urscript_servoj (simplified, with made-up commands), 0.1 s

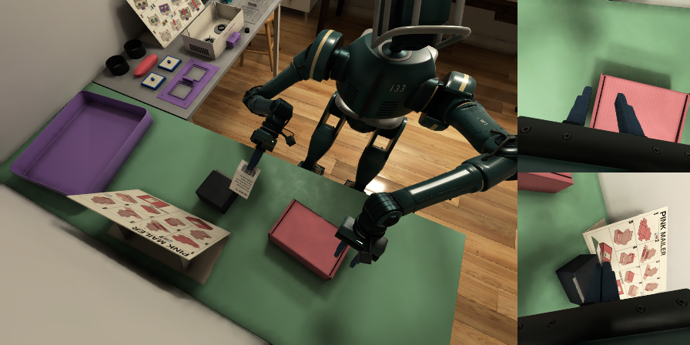R joints 36 40 -26 131 -162 89 -47, 523 -227 967, 88 -2 -47, 47 -1 88, 0. L joints 120 22 -123 74 -75 63 42, 629 152 969, 39 1 -92, -7 -100 -3, 36. Torso joints 292. Base. Camera 849 40 1720, -38 -28 -88, -53 85 -4
right: servoj([0.6246, 0.6948, -0.4519, 2.2878, -2.8222, 1.5464, -0.8220])
right: rq_move(254)
left: servoj([2.0878, 0.3894, -2.1438, 1.2906, -1.3042, 1.1029, 0.7318])
left: rq_move(171)
set_torso([0.292])
set_base([0.000, 0.000, 0.0000])

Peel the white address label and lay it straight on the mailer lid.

right: servoj([0.8679, 0.7062, -0.7897, 2.2462, -2.8533, 1.5878, -0.5840])
left: servoj([2.0875, 0.3901, -2.1437, 1.2905, -1.3043, 1.1021, 0.7307])
set_base([0.000, 0.000, -0.0001])
